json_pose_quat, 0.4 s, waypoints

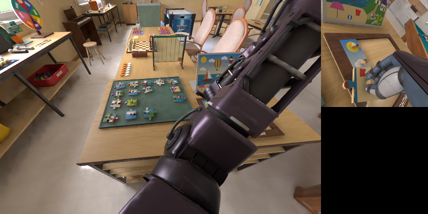R 32 -514 75, 1 -1 -100, -46 -89 0, 5, tips 12 29 104, 20 47 105, 5 45 105, -8 34 52, -18 34 46. Base. Head -60 48. Camera 88 -71 510, 34 -58 -74, -87 -50 0
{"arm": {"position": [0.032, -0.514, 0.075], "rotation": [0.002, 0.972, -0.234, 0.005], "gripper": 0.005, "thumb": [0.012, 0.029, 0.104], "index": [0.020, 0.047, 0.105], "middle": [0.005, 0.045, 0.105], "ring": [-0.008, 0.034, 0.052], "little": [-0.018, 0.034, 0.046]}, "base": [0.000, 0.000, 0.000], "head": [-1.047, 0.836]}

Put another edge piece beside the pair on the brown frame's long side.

{"arm": {"position": [-0.060, -0.519, 0.071], "rotation": [-0.001, 0.797, -0.604, 0.000], "gripper": 0.000, "thumb": [0.013, 0.033, 0.103], "index": [0.020, 0.045, 0.105], "middle": [0.005, 0.044, 0.106], "ring": [-0.008, 0.034, 0.053]}, "head": [-1.042, 0.837]}
